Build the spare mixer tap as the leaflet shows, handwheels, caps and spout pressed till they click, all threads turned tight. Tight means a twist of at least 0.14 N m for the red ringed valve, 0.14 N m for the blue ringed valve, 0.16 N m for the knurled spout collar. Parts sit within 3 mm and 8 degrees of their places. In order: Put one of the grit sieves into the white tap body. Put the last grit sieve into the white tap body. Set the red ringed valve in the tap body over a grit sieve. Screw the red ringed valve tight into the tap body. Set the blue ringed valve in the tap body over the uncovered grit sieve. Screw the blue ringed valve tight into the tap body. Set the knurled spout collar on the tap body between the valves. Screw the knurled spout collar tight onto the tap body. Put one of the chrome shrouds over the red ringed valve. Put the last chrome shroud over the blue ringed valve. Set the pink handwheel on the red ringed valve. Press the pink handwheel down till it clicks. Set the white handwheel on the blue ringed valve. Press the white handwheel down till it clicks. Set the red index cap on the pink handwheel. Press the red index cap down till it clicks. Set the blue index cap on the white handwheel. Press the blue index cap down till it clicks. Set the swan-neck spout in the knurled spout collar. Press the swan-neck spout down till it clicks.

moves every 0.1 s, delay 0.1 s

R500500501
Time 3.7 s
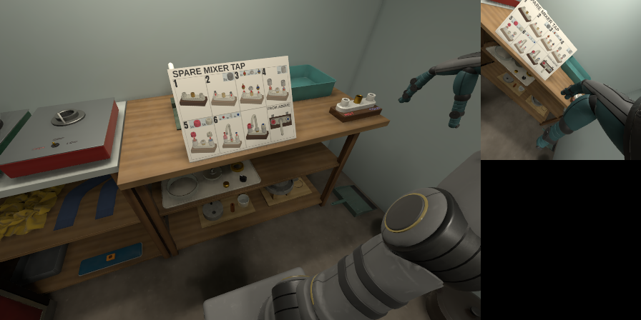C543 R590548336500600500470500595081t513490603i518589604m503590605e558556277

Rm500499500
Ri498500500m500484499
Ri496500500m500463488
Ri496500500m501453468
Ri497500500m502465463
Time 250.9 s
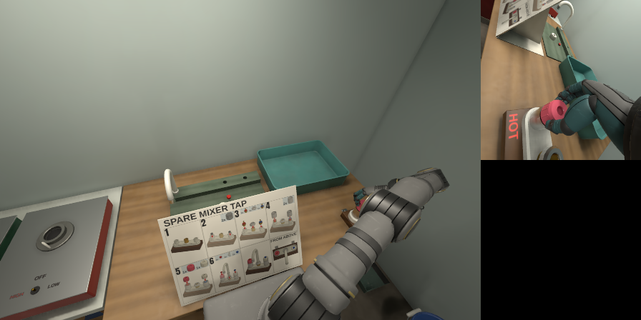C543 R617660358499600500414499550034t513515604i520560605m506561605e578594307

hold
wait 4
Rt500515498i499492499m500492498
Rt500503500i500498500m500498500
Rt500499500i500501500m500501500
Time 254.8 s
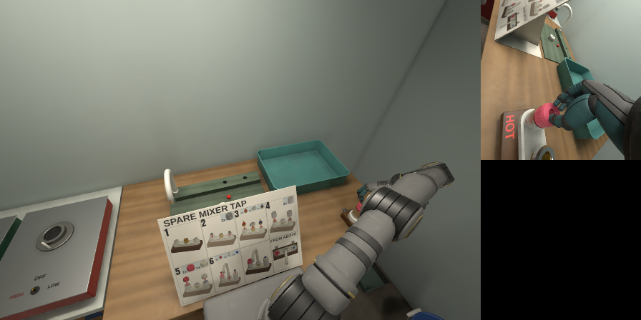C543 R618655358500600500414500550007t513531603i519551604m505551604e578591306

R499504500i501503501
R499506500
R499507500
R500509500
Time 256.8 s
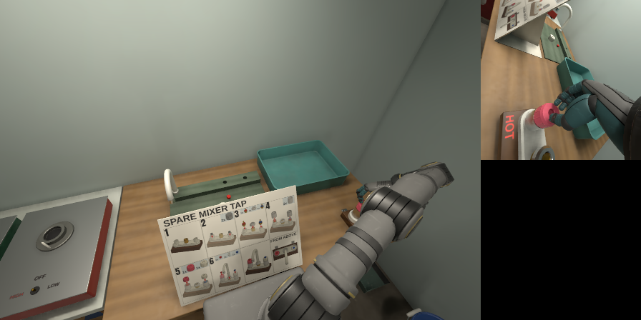C543 R617653359500600500413500550030t513519605i520562605m505562605e577590306

R458476514500493500500t500486500i500512500
R443481518500490500500i500506500m500506500
R435488519499488500500
R431495519499487500500
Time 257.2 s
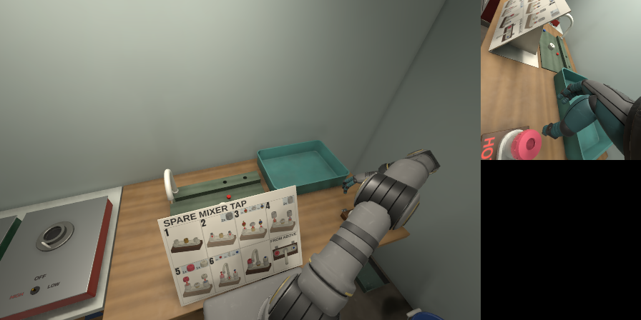C543 R600647364500600500409500541055t513505605i520573606m505573605e568579308

R430500518499485500500
R429503517500484501500
R429506516500483501500
R429508514500483500500
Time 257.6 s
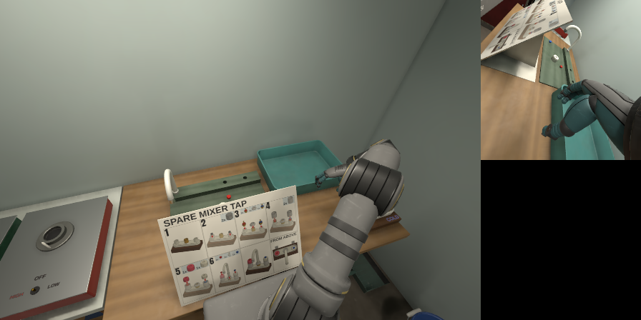C543 R577647370500600500403500524056t513505605i520573605m505574605e558572309

R429510513500482500500
R429511512500482500500
R430512510500481501500
R430513509500482501500
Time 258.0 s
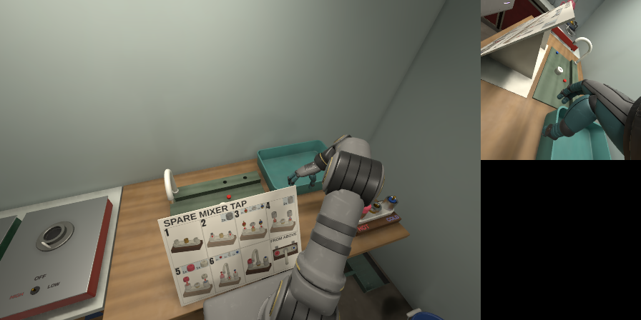C543 R553651374500600500400500503056t513505605i520573605m505574605e550570312

R430514506500481500500e474503513
R429515505500482500500
R430515503500482500500
R430516501500483500500
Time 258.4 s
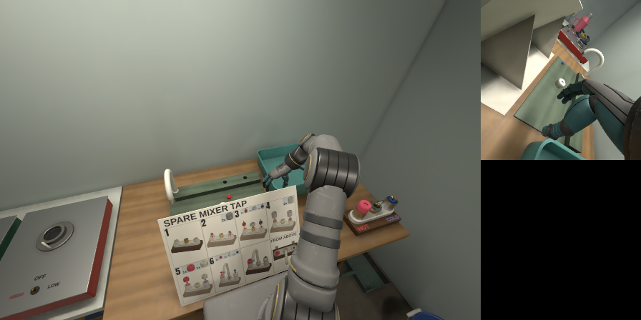C543 R530656376500600500402500481056t513505605i520573605m505574605e542572317

R430517500500484500500
R430518497500484500500
R431518495500485501500
R432520492500487501500
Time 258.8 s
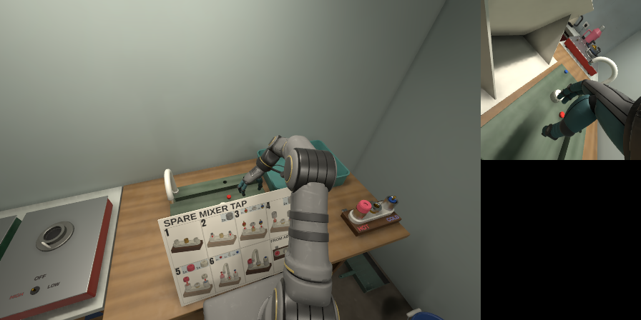C543 R506662375501600500407500463056t513505605i520573605m505574605e534575321

R437521491500489501500
R445521490500491500500
R458519490500493500500
R472517492500495500500
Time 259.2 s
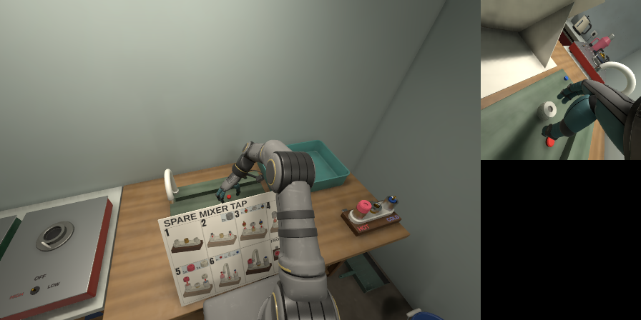C543 R487669372501600499412500453056t513505605i520573605m505574605e526580324

R485512495
R493507498
hold
hold
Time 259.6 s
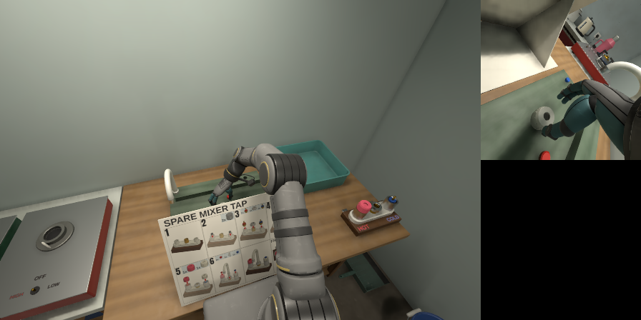C543 R483672371500600500413500450056t513505605i520573605m505574605e524582325

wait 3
R502500500
hold
R502500500
hold
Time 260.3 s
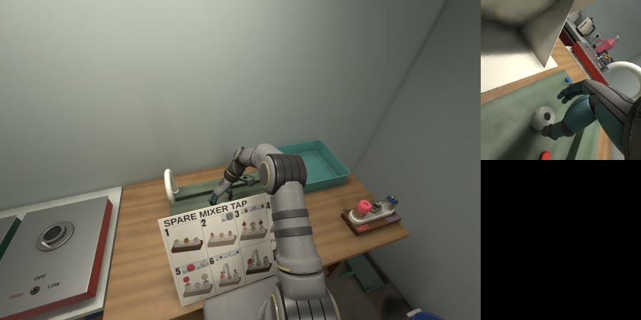C543 R483672371500600500413500451056t513505605i520573605m505574605e524582325

R501499500
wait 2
R500506501
R500513501
R500521501501500501500
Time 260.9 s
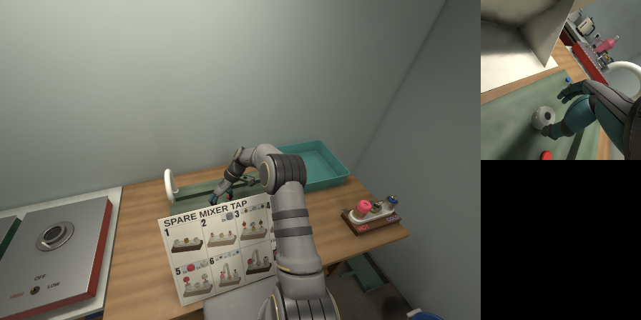C543 R483674371500600499413500451056t513505605i520573605m505574605e524583326

R500524501
R500522500
R500515500
R500508500
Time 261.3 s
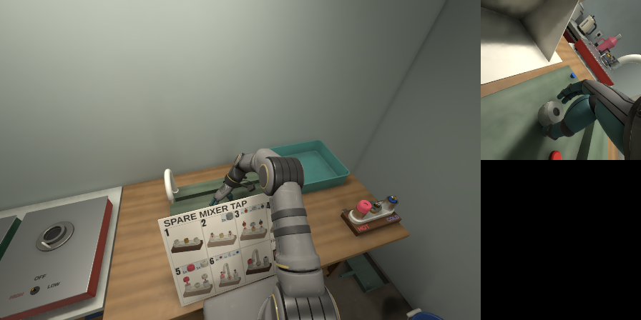C543 R483681371500600500413500451056t513505605i520573605m505574605e524587328

hold
hold
Rt500502500i500498500m500497500
Rt500508500i500492500m500492500
Rt500511500i500489500m500488500
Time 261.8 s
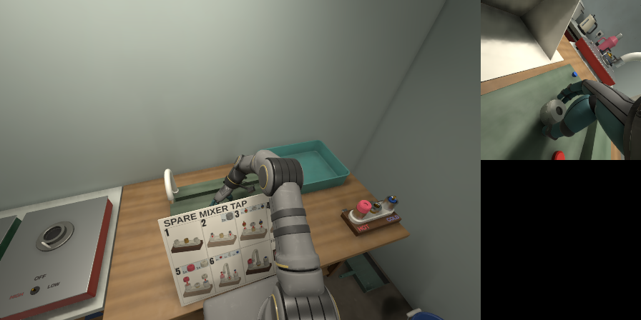C543 R483682371500600500413500451054t513506605i520572605m505572605e524588328

Rt500511500i500489500m500488500
Rt500510500i500488500m500488500
Rt500499500i500499500m500499500
R501500500t501509498i499497499m500497498
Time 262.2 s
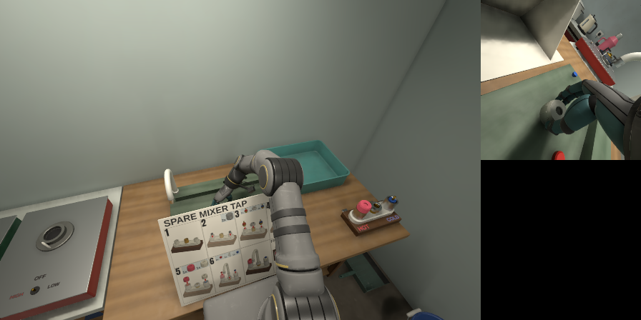C543 R483682371500600500413500451036t512512605i520561606m505561606e524587328

Rt502519496i499495498m500494497
Rt502524494i499490497m500490496
Rt501521495
Rt501522494i499487497m499488496
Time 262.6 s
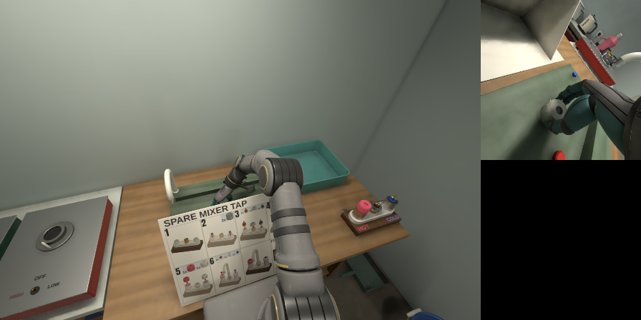C543 R483682371500600500413500451034t513515604i520562605m506562605e524588328

Rt501522495
hold
hold
hold
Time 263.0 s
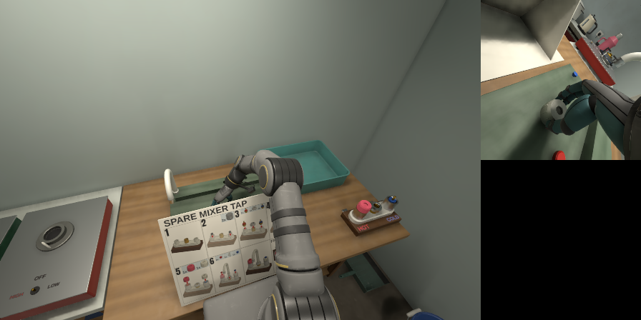C543 R483682371500600500413500451034t513515604i521561605m505561605e524588328

R500492500
R502483501500502500500
R507468503500506500500e502478489
R514455505500510500500
R524447508500514500500
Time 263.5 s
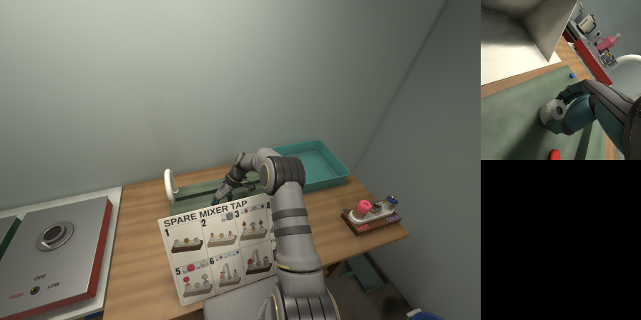C543 R484676372500600501411500454034t513515604i521561605m505561605e525582325

R533445511499516500500
R542448514499519500500
R547451516500521500500
R551456517500523500500
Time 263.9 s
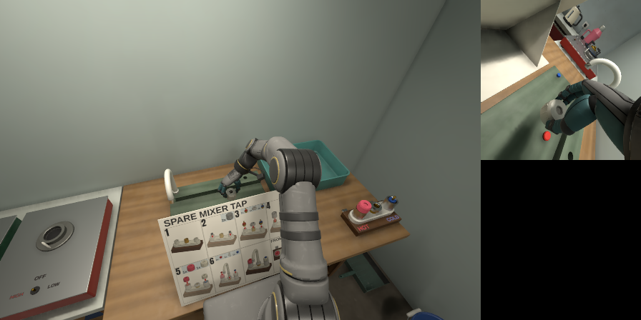C543 R495658375500600500404500472034t513515604i521561605m505561605e531571318

R554460518500524500500
R557464519499525500500
R560467519500526500500
R562471519500527500500
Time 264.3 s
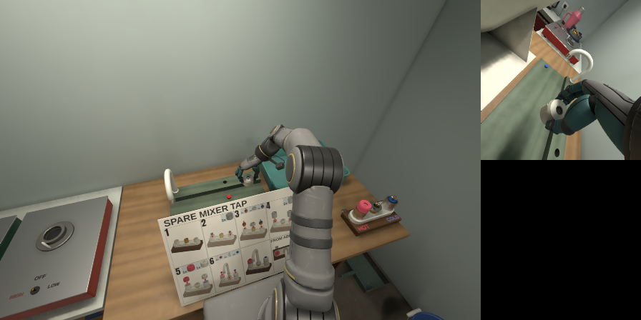C543 R513644382500600500400500500034t513515604i521561605m505561605e537566313

R563475518500528500500
R564479517500529500500
R566482516500530500500
R567486514500531500500
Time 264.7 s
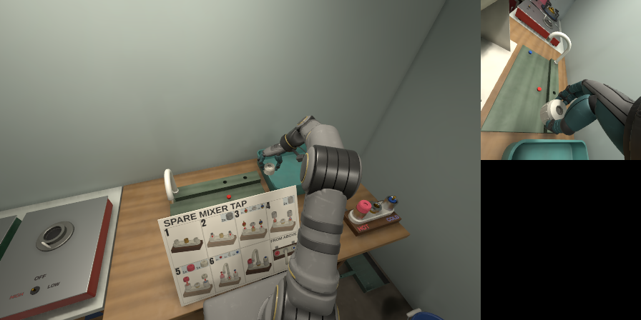C543 R534636387500600500405500532034t513515604i521561605m505561605e542565310

R568490512500531500500
R569494509500531499500
R569497507500531499500
R570500503500531500500
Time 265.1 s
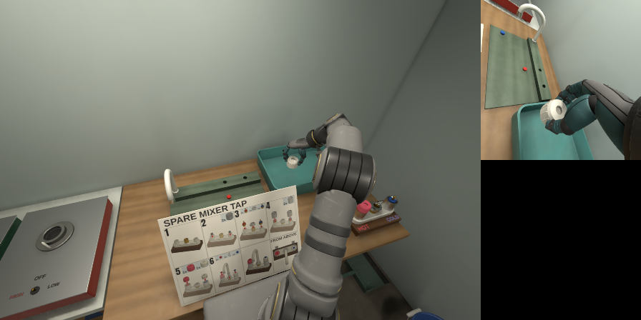C543 R557633391500600500423500564034t513515604i521561605m505561605e547566309

R570503500500531500500
R569505497501531500500
R569508494500531499500e512506501
R568510491500530499500
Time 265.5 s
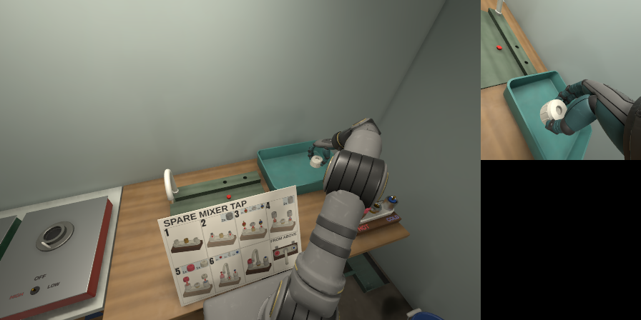C543 R581634391500600500451500587034t513515604i521561605m505561605e553568309

R567511489500529499500
R567513486500528500500
R566514484500527500500
R566515481500526499500
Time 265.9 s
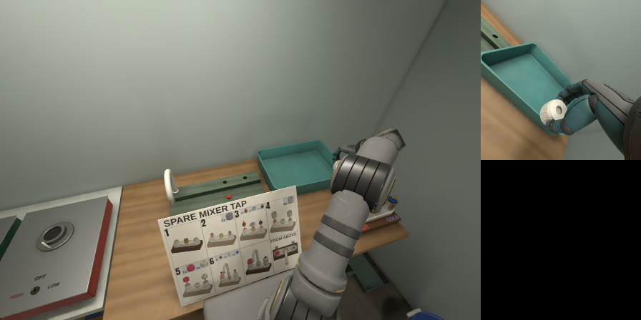C543 R604638387500600500482500598034t512515604i521561605m505561605e558572309

R565515479500525499500
R564515477500524499500
R563515476501523500500
R562516475500521500500
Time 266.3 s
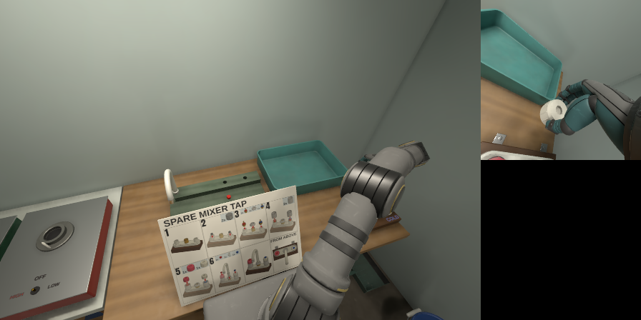C543 R626643380500600500512500599034t512515604i521561605m505561605e565578309

R560517474500519499500
R553516476500516499500
R544515479500512499500
R531513485500508499500
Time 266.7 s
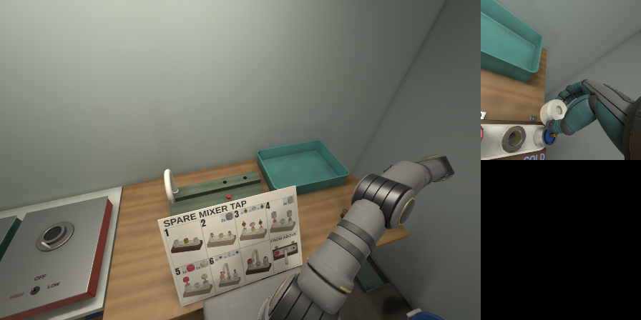C543 R647649371500600500534500594034t512515604i521561605m505561605e574587308

R519511491500505500500
R509507496
hold
R500501500500501499500
